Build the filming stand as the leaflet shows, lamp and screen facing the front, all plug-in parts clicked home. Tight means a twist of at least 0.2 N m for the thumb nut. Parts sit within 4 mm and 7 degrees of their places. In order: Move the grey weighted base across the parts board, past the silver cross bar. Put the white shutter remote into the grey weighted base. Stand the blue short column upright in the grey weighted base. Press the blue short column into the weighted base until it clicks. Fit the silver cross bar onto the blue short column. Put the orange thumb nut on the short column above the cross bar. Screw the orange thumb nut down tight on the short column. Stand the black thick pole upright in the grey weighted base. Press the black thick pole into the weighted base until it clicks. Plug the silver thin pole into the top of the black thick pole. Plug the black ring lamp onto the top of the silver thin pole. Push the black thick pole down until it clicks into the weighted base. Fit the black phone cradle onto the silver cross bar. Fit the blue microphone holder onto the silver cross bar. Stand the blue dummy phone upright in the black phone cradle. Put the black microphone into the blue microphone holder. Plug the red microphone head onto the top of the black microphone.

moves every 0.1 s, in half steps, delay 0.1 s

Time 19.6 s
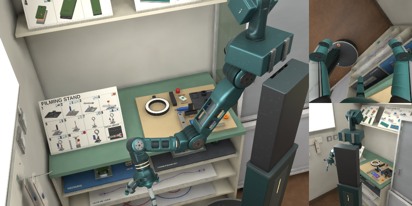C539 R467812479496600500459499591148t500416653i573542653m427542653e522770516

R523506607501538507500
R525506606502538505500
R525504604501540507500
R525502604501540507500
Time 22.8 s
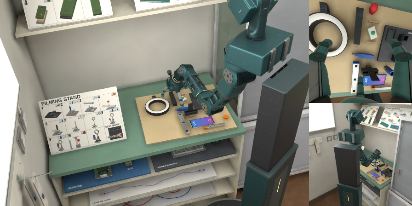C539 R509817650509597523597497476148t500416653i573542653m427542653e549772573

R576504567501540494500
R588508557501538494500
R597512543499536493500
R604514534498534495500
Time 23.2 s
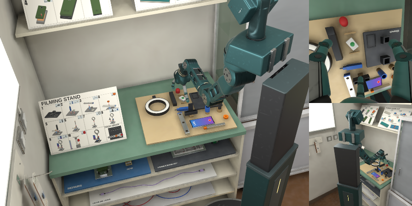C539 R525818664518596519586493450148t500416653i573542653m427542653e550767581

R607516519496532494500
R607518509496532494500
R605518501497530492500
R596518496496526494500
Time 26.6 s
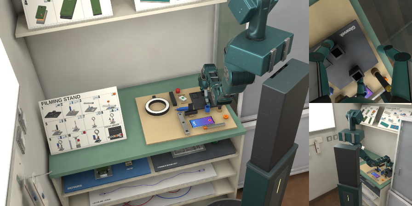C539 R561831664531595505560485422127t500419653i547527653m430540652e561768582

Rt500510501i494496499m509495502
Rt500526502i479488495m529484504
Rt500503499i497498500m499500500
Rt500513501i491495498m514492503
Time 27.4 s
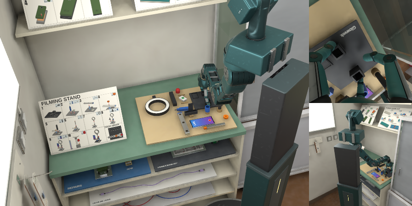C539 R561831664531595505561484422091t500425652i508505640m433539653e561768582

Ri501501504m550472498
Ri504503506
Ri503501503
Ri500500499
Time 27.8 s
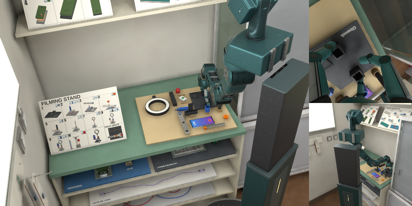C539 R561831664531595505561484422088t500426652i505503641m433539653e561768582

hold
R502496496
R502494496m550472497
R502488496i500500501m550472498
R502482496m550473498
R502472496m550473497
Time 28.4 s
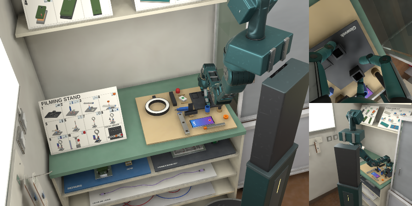C539 R561831664531595505561484422088t500425652i504502640m433539653e561768582

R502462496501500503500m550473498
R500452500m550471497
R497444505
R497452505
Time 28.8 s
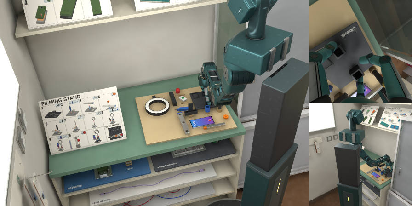C539 R561827664532595504561483422083t500433653i504502641m433539653e561769581

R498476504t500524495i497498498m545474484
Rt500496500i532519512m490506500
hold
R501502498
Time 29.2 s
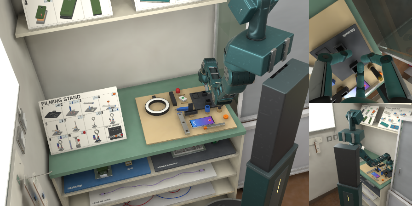C539 R561822664531595505561485422037t500464652i517510648m478513649e561768582

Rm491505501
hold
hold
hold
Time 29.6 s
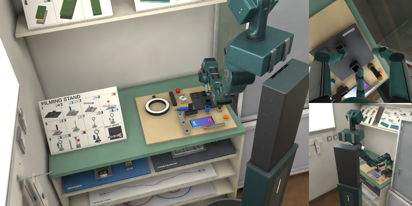C539 R561822664531595505561485422067t500458653i536521653m464521652e562768582

Rt500497500i504502500m497502500
Rt500491500i508505500m492505500
Rt500486500i513507500m488507500
Rt500483500i515509500m485509500
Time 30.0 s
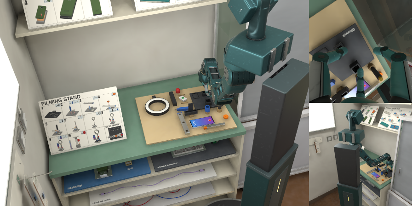C539 R561822664531595505561485422079t500452653i541524653m459524652e562768582

Rt500483500i516509500m484509500
Rt500483500i516509500m484509500
Rt500484500i516509500m484509500
Rt500485500i515509499m485509499
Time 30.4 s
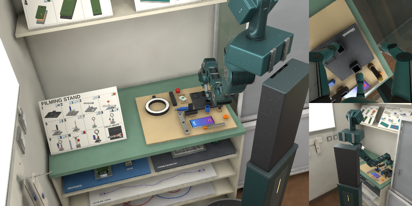C539 R561822664531595505561485422123t500430653i561535653m440535653e562768582

hold
Rt500493500m495503500
Rt500496499
Rt500499499
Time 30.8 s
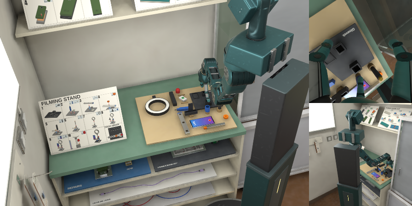C539 R561822664531595505561485422148t500416653i573542652m426542652e562768582

hold
hold
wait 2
R500506500
R503514499
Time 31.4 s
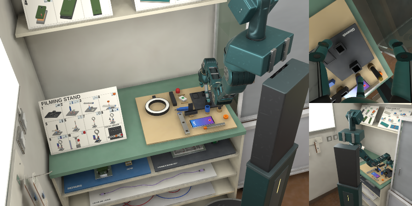C539 R561822664531595505561485422148t500416652i573542652m426542653e562768582

R504524497
R504532497
R504532497
R503526499
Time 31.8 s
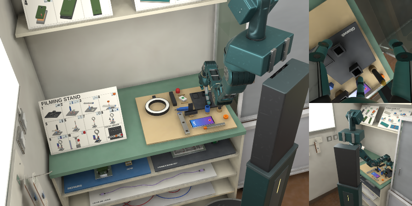C539 R562827664531595505561484422148t500416652i573542652m427542653e562768582

R501518498
R500510500
R500506500
hold
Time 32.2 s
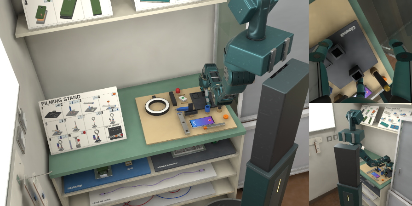C539 R562831664531595505561484422148t500416652i573542652m427542653e562768581

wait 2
Rt500507501i494497501m505497500
Rt500512501i489494501m510494500
Rt500512500i489494500m509495499
Rt500505500i491495500m498501500
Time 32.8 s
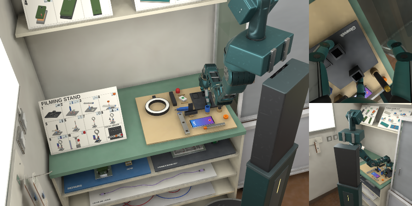C539 R562831664531595505561484422140t500422653i568539653m431540653e562768582

Rt500496500i491495499
Ri490494500m498501501
Ri490494500
Ri489494500
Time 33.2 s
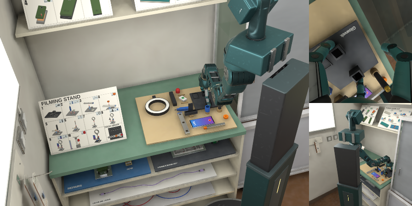C539 R562831664531595505561485422134t500420652i555532652m429541653e562768582

Ri490494500
Ri490494500
Rt500503500i498499500m501499500
Rt500519502i485492497m519489504
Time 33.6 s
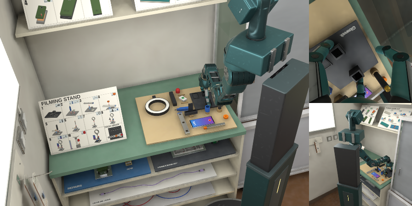C539 R562831664531595505561485422125t500419652i543525653m429541653e562768582

Rt500506500i498499500m502499500
Rt500505500i499499500m501500500
Rt500519502i487493497m520489504
Rt500534501i470483488m540477503
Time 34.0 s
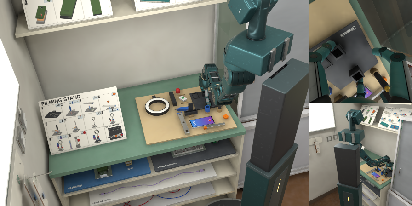C539 R562831664531595505561484422116t500423652i537521652m431540652e562768582

Rt500542499i463479481m551470498
R501498498i476486487
Ri492495497
Ri503502505
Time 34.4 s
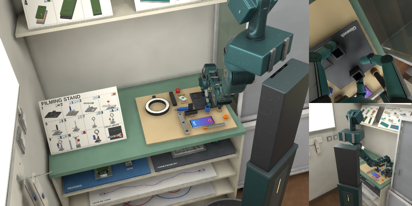C539 R562831664531595505561484422087t500426652i503502637m433539653e562768582

Rm550472498
R502498496502502501500i502501502
hold
Ri499499499
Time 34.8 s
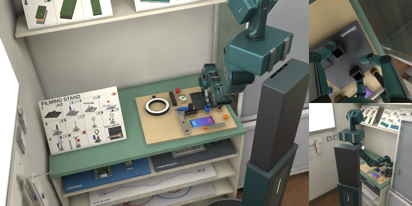C539 R562831664531595505561484422089t500426652i505503641m432539653e562768582

hold
R502496496
R502494496
R502490496
R502486496
R501484498m550473498
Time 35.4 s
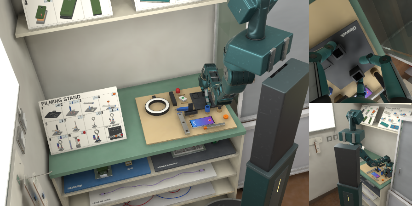C539 R562831664531595504561484422088t500426652i504503640m433539653e562768582

R501482498m550473498
R501480498m550473498
R501480498m550473498
Rm550473498
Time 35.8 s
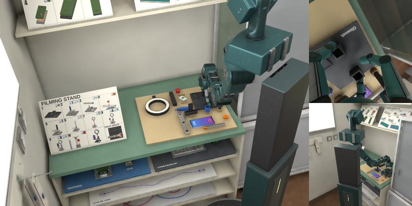C539 R562831664532595504560483422088t500426652i504503640m432539653e562769581

hold
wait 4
R500478500
R500476500
hold
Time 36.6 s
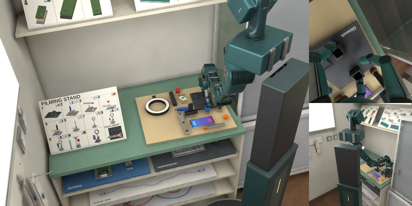C539 R562831663532595504560483422088t500426652i504503640m432539653e562769581

R500474504
R498472504
R498472504
hold
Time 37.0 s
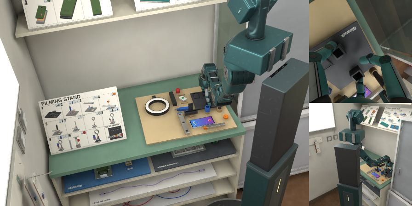C539 R562830664533594504560483422088t500426652i504503640m432539653e562769581

hold
hold
hold
hold
hold
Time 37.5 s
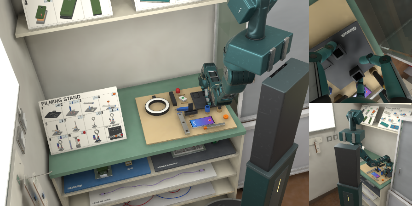C539 R562829664533594505560483422088t500426652i504503640m432539653e562769581

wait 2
R498478499
hold
R499476497
hold
R497478496
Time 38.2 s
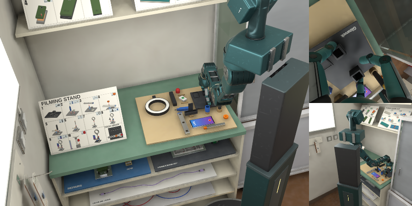C539 R562829664533594505560483422088t500426652i504503640m432539653e562769581

R496478498
hold
R498476499
R496462498501500507500
hold
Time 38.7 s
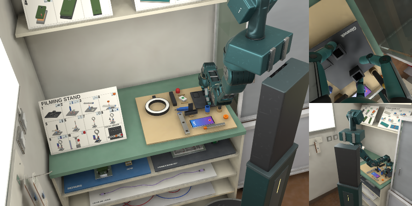C539 R562828664533594504560483422088t500426652i504503640m432539653e561769581

R496468498503500508500
hold
R497478496501500507500
hold
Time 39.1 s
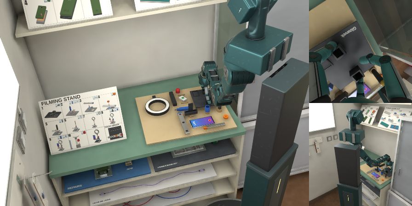C539 R562826664532595505560484422088t500427652i504503640m432539653e562769581

hold
R498478499501500507500
hold
hold
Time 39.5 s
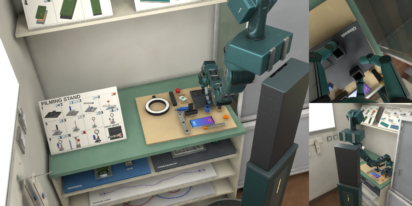C539 R562826664532595504560484422088t500427652i504503640m432539653e562769581

hold
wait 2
R499478497503500508500
R497474496
hold
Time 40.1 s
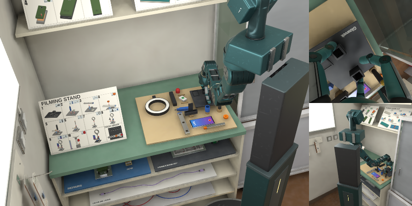C539 R562826664531595505561484422088t500427652i504503640m432539653e562769581

R497476496
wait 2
R499480497
hold
R499478497
R499474497
R499472497
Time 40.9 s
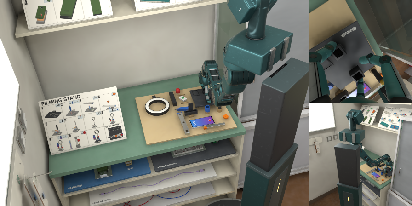C539 R562825664531595505561484422088t500427652i504503640m432539653e562769581

R499468497
R499466497
R497462496
R497460496
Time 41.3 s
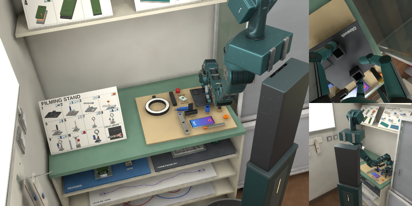C539 R562823664531595505561484422088t500427652i504503640m432539653e562769581

R497456496
R498454499
R498450499
R498448499501502507500
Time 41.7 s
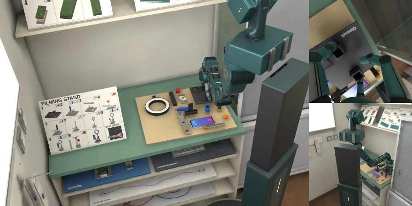C539 R562819664531595505561484422088t500427652i504503640m432539653e562769581

R499448497
R499446497
R499448497
R497448496
